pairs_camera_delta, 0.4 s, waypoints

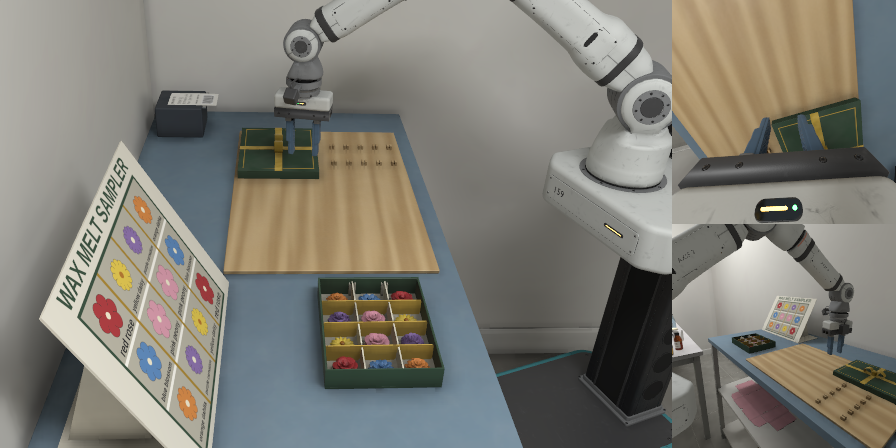R -67 -157 1474, -3 86 51, -99 -10 12, 39. Base. Camera 721, 4 -86 -51

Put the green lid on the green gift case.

position x=-60 y=-60 z=+121 rotation rx=+0.7 ry=-11.5 rz=-6.5 | base forward=+0 left=+0 turn_left=+0.0
